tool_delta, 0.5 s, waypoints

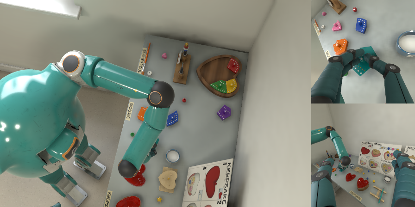R -250 1214 62, 92 7 38, 38 1 -93, 126, tips 0 -75 146, 12 74 147, -12 74 147. L 11 1533 430, 35 70 63, 56 38 -73, 2, tips 0 10 145, 12 -5 145, -12 -13 147. Base. Camera 1592, 2 93 36, 100 -2 0

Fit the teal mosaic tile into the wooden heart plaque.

R500500500 L641463617521487476498t500496499i500500500m500505499 B500500500
